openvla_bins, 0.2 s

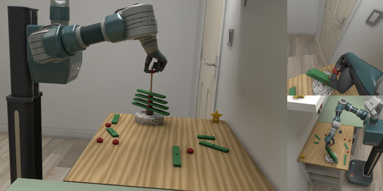R 37 -100 1350, -22 89 39, 76 -10 64, 8, tips 17 30 106, 18 62 108, 7 45 64, -10 42 57, -22 41 52. Base. Camera 409, 5 -98 -21

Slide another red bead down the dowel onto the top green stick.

127 159 134 128 128 128 0 128 128 128 128 128 128 128 128 128 128 128 128 128 128 128 128 128 128
